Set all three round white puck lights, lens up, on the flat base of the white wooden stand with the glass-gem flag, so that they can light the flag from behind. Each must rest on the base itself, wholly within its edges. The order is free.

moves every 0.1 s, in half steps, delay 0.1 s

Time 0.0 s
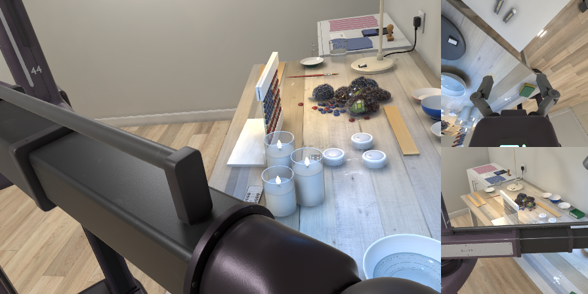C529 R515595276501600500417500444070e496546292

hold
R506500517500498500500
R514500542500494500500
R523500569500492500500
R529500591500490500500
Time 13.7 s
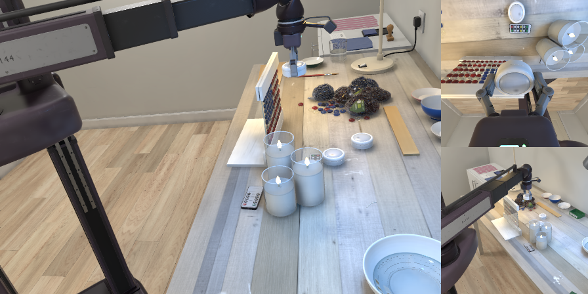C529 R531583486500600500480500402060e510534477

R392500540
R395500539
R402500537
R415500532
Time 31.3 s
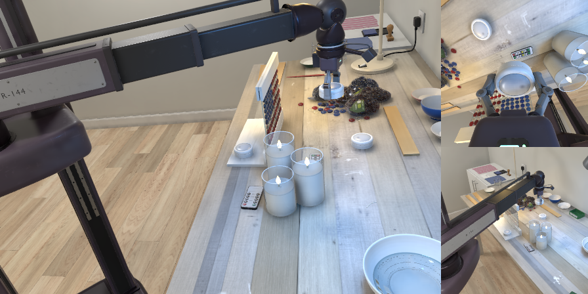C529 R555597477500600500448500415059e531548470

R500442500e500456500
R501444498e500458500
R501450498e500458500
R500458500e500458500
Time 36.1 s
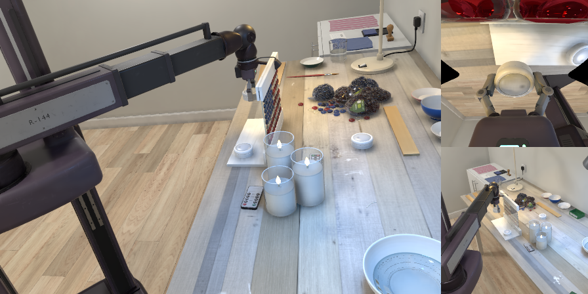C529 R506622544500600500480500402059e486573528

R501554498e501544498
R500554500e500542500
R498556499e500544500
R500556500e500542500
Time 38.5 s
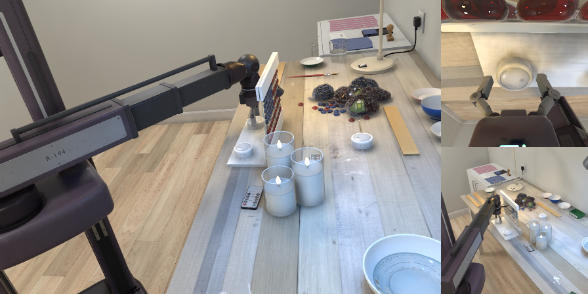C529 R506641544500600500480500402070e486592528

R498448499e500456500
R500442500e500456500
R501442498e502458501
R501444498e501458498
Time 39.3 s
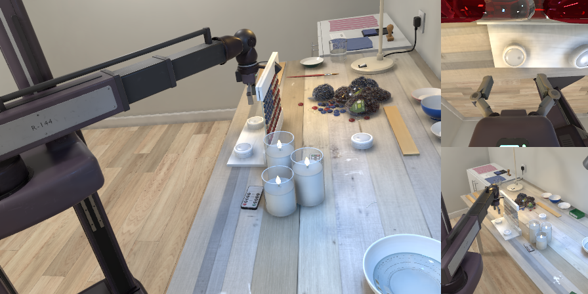C529 R506621544500600500480500402070e486572528

R500444500e500456500
R500444500e500458500
R501444498e500456500
R501442498e500456500
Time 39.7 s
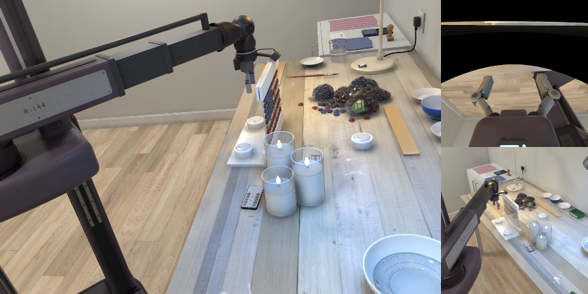C529 R506611544500600500480500402070e486562528

R500444500e500456500
R500442500e500456500
R500442500e500456500
R500444500e500456500
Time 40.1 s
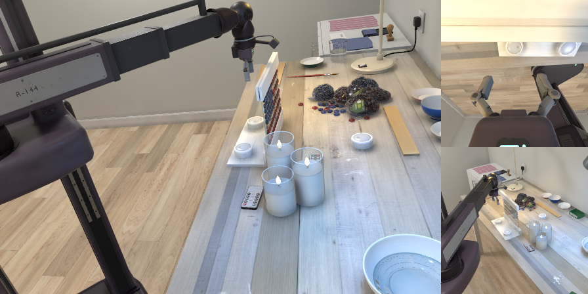C529 R506601544500600500480500402070e486552528

R500444500e500456500
R500444500e500458500
R500444500e500456500
R500448500e500458500
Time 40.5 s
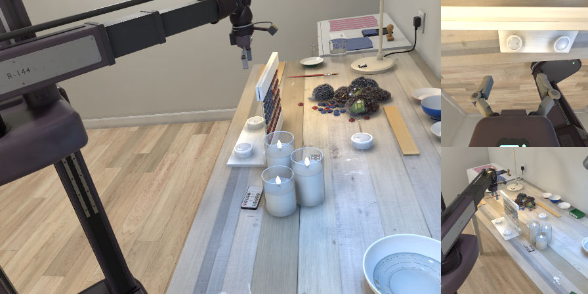C529 R506591544500600500480500402070e486542528

R501458498e501458498
R501470498e501470498
R500484500e500486500
R500496500
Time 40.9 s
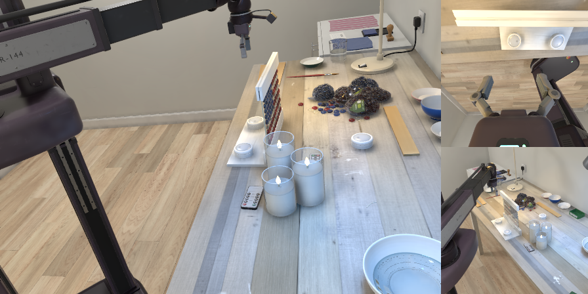C529 R506584544500600500480500402070e486535528

hold
hold
hold
R519500484501512503500
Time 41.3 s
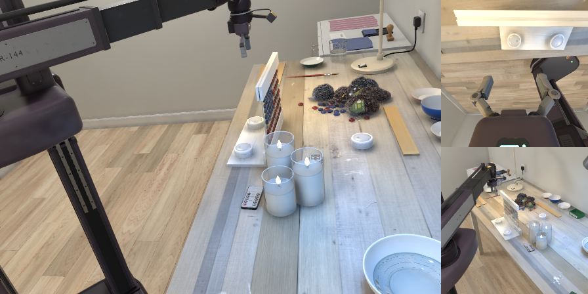C529 R506584544500600500480500402070e486535528

R542500465500526504500
R560500450500538504500
R572500442502546505500
R578500438502550505500
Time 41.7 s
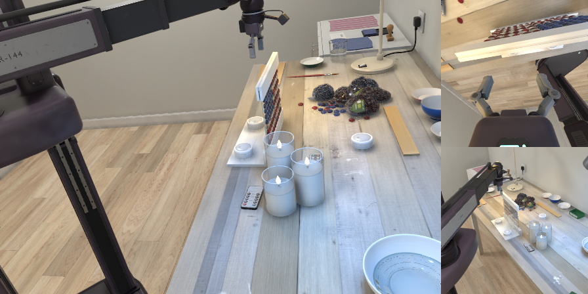C529 R518584534497600502454500411070e499535519

R582500437503552503500
R586500437505552504500
R591500436505554504500
R592500439505554504500
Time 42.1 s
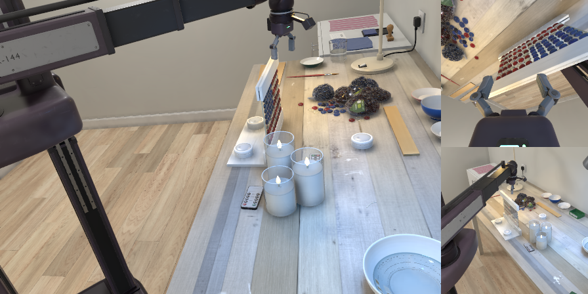C529 R537584520495600507423500437070e517535505

R594498440503552503500
R596498440506552502500
R598498441506552502500
R598500441504552500500
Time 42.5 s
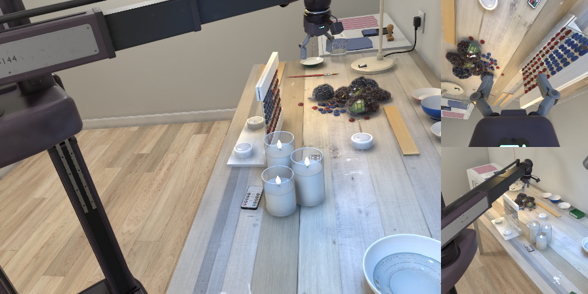C529 R556584508496599512405500468070e532535495

R594498444504550500500
R581498452504542500500
R566498463504532500500
R544498474503522499500
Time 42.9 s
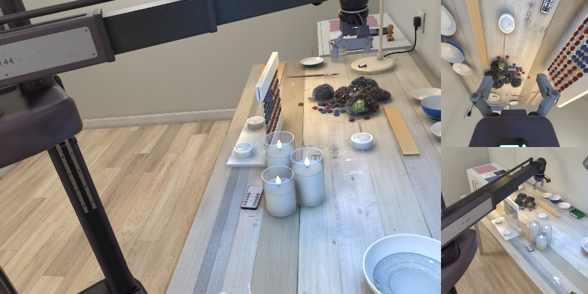C529 R577583495500599517400499505070e552535480

R525498484501512498500
R509498493500506500500
R503500497500502500500
hold
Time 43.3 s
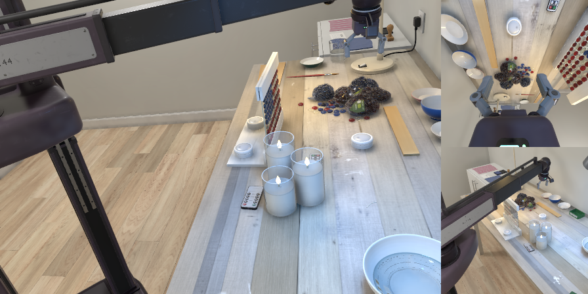C529 R580583493501598517401499511070e555535478

hold
hold
R500504500
R500514500e500514500
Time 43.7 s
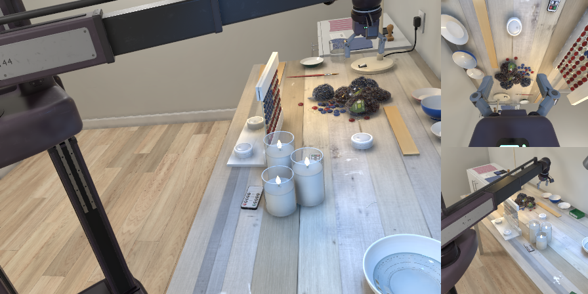C529 R580584493502598517401500511070e555536478

R500526500e500526500
R500536500e500536500
R500544500e499540502
R500550500e499544502
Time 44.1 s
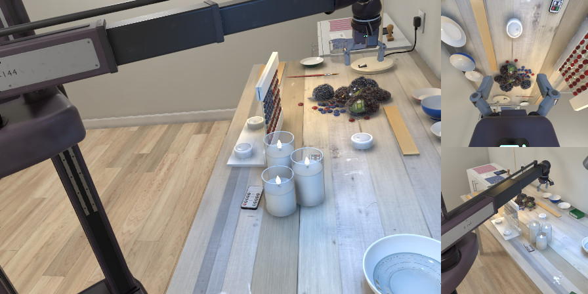C529 R580591493502598517401500511070e555543478

R500556500e499544502
R500556500e499542502
R500558500e499544502
R500556500e500542500
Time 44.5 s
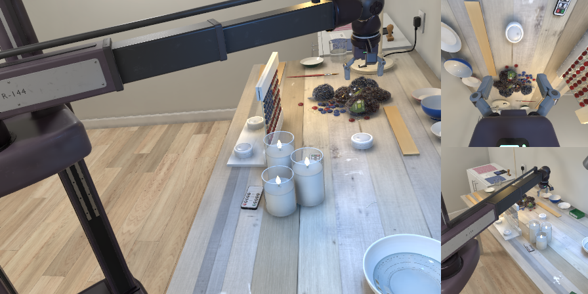C529 R580601493502599516401500511070e555553478

R500556500e500544500
R500554500e500542500
R500554500e500542500
R501556498e500542500
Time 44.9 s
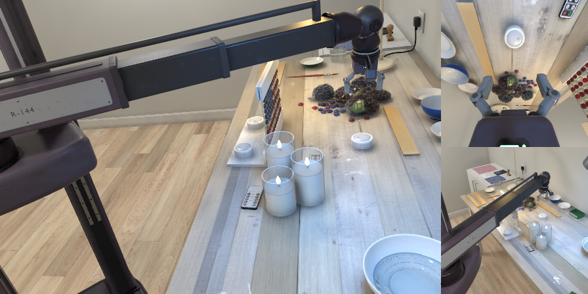C529 R580611494502599517401500511070e555563479

R501556498e500542500
R500554500e500542500
R500556500e500544500
R500554500e500542500
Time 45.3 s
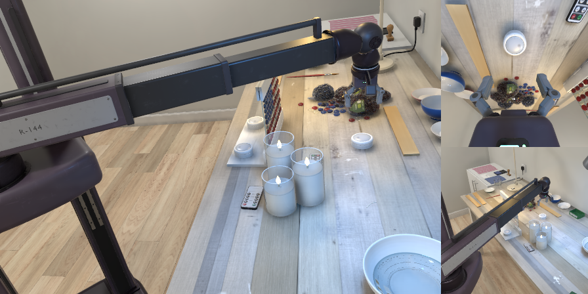C529 R580621493502599517401500511070e555573478

R498556499e500544500
R498554499e500542500
R500554500e500544500
R502552501e500542500
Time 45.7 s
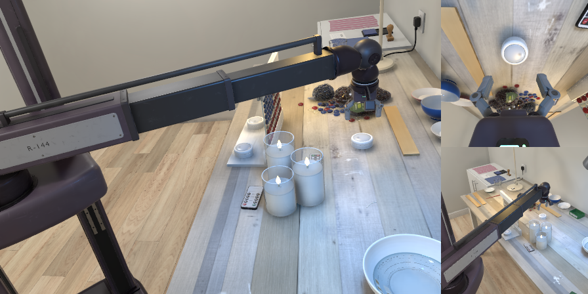C529 R580631493502599517401500511070e555583478

R500546500e501542498
R500534500e499536497
R501518498e501520498
hold
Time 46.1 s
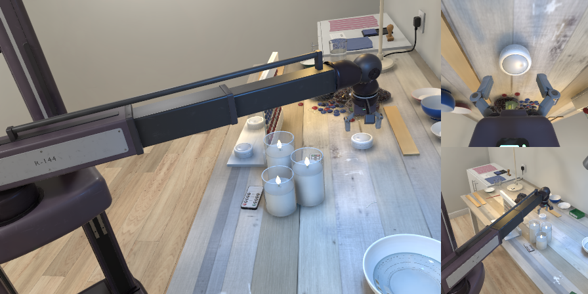C529 R580638493502598517401500511070e555590478

R500500500
hold
hold
hold
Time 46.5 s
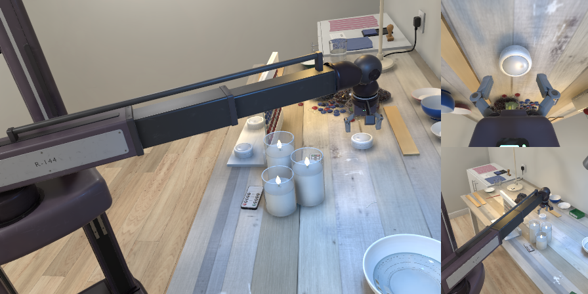C529 R580638493502598517401500511070e555590478

R497500497
R496500494
R496500494
hold
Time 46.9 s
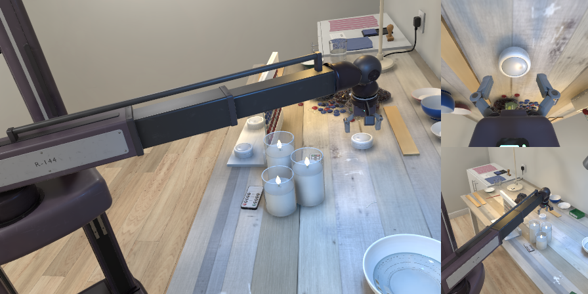C529 R580638493502598517401500511070e554590477

hold
hold
R500504500
R500518500e500518500
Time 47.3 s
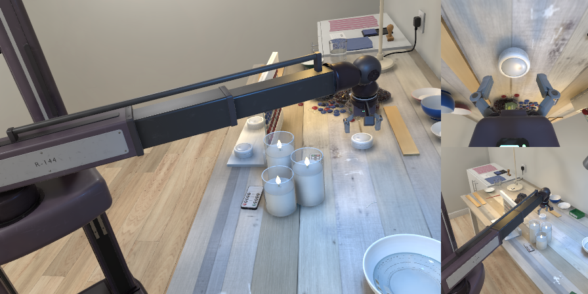C529 R579639493502598517401500511070e554591477

R500534500e500534500
R500542500e500542500
R500540500e500540500
R500528500e500530500
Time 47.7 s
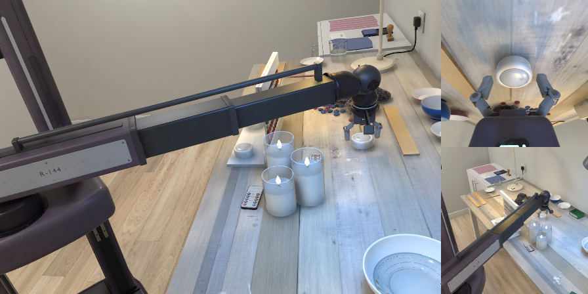C529 R579647493502598517401500511070e554599477

R500514500e500514500
hold
hold
R500498500500500500460
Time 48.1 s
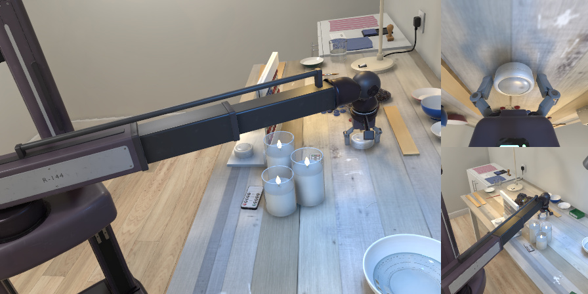C529 R579649493502598517401500511070e554601477

R500498500500500500460
R500498500500500500460
R500500500500500500460
R501500498500500500490
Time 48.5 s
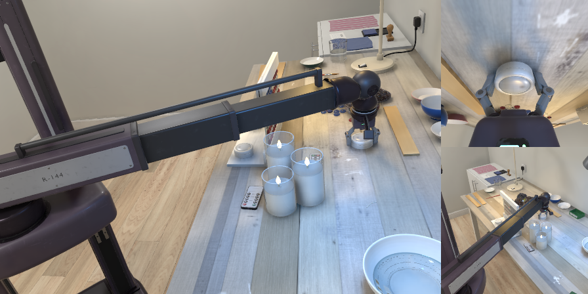C529 R579648493502598517401500511060e554600477

R501500498500500500490
R500502500500500500490
hold
hold
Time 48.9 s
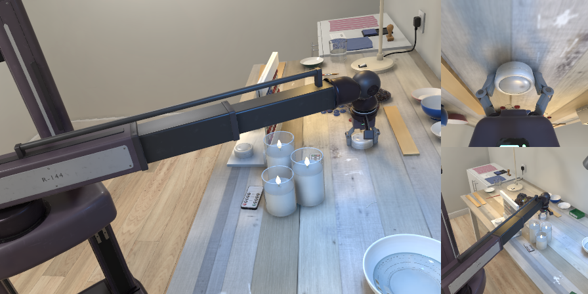C529 R579648493502598517401500511060e554601477

hold
hold
hold
R500500500
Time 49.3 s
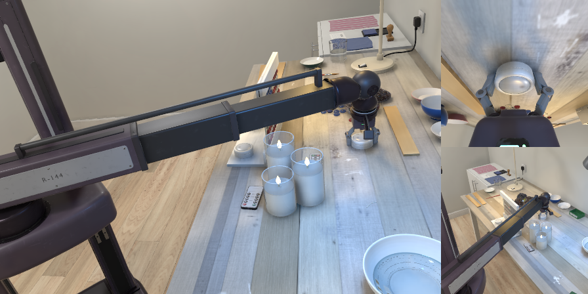C529 R579648493502598517401500511060e554601477

R500496500
R500486500e500486500
R500476500e502476501
R500466500e502468501
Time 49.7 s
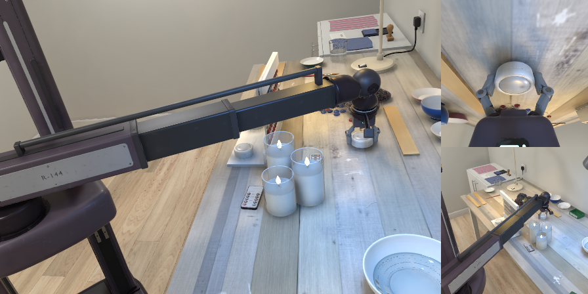C529 R579646493502598517401500511059e554599477

R500458500e500460500
R500450500e501456498
R500444500e501456496
R501444498e501458496
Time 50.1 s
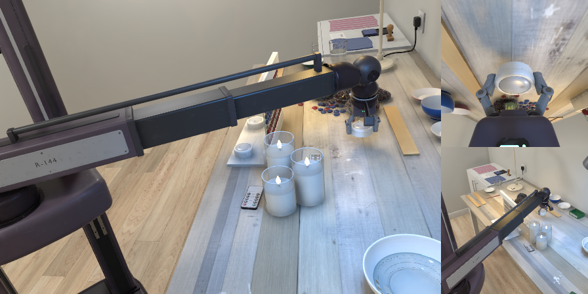C529 R579636493502598518401500511059e554588477

R501444498e501456498
R500442500e501458498
R500444500e500458500
R500444500e500458500
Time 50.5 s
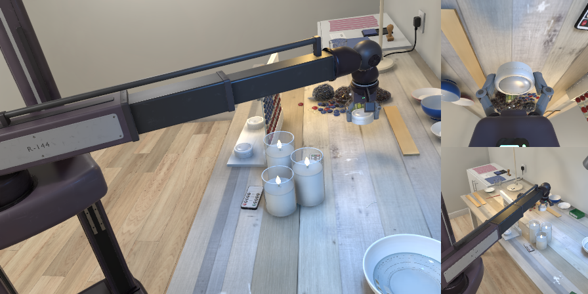C529 R580626493502598518401500511059e554578477

R500444500e500456500
R500444500e500456500
R500444500e500456500
R500444500e500458500
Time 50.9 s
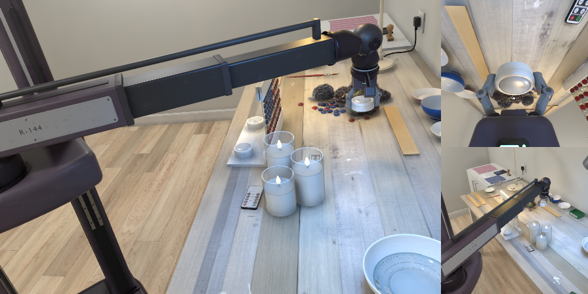C529 R580616493502598518401500511059e554568477

R500442500e501456498
R500442500e501458498
R500442500e500456500
R500442500e500458500
